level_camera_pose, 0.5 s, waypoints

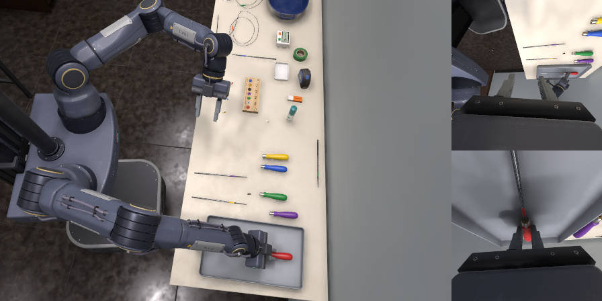R 188 1126 123, 61 79 -8, 12 0 99, 16. L -34 920 534, -14 79 -59, 96 -4 -28, 50. Base. Camera 1150, 3 91 41, 100 -3 0
R547782281561579492512500599016 L492730384486579441596496472050 B500500500

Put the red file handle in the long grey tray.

R547782281561579492512500599037
